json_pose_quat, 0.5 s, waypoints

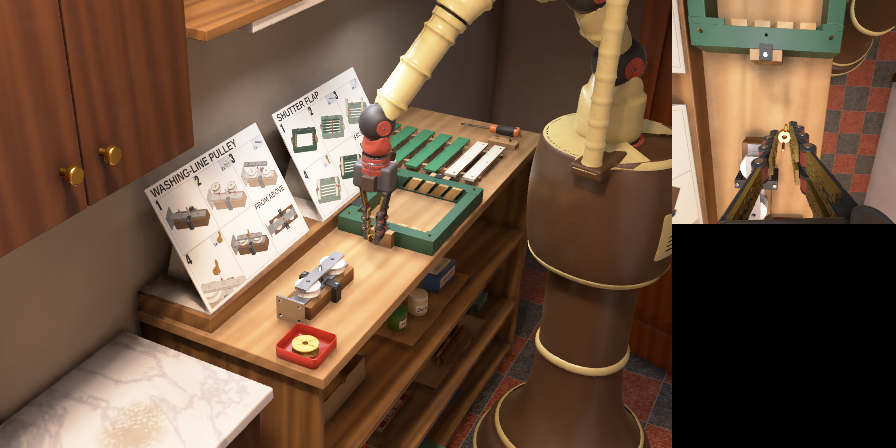R 314 566 112, 0 1 -100, -95 -31 0, 16. Base. Camera -840 1986 1148, 58 -65 -49, -74 -67 1
{"arm": {"position": [0.314, 0.566, 0.112], "rotation": [0.002, -0.809, 0.588, 0.002], "gripper": 0.016}, "base": [0.000, 0.000, 0.000]}

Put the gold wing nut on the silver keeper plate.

{"arm": {"position": [0.326, 0.638, 0.119], "rotation": [0.001, -0.952, 0.306, 0.001], "gripper": 0.001}}
